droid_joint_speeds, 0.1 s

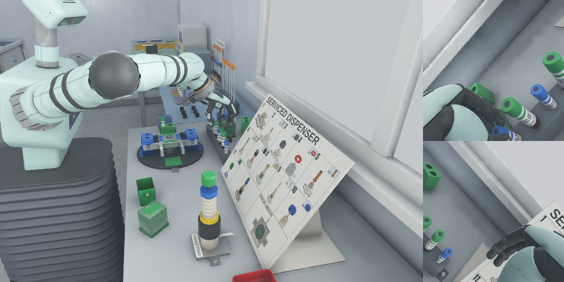R joints 115 67 -96 107 -125 72 -131, 572 -166 175, 0 0 -100, 100 4 0, 39, tips 13 13 105, 18 64 105, 3 64 105. L joints 83 37 -62 92 77 -102 104, 598 49 82, 0 0 -100, -100 -4 0, 9, tips 13 -27 104, 18 -49 105, 3 -50 105. Torso joints 204. Base. Camera 384 -1005 544, 17 88 -45, 98 -19 -1

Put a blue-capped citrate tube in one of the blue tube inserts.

[0.00, 0.00, 0.00, 0.01, 0.00, 0.00, 0.00, 0.59, 0.000, -0.059, 0.010, 0.000, 0.025, 0.010, 0.000, 0.000, 0.000, 0.08, 0.02, 0.04, 0.01, 0.12, -0.08, 0.01, 1.00, 0.000, 0.000, 0.000, 0.000, 0.000, 0.000, 0.000, 0.000, 0.000, 0.000, 0.000, 0.000, 0.00]
